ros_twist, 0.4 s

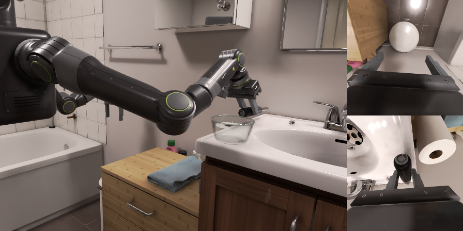R 628 -565 312, 56 -13 -82, 15 99 -5, 33. L 641 234 156, 0 0 -100, 0 100 0, 110. Camera -243 -932 479, 75 62 -21, 64 -77 3

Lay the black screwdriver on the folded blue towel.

right_twist: {linear: {x: -0.144, y: 0.152, z: 0.021}, angular: {x: -0.01, y: 0.00, z: 0.17}}
right_gripper: {position: 0.000}
left_twist: {linear: {x: -0.003, y: 0.003, z: 0.001}, angular: {x: 0.00, y: 0.00, z: 0.00}}
left_gripper: {position: 0.110}
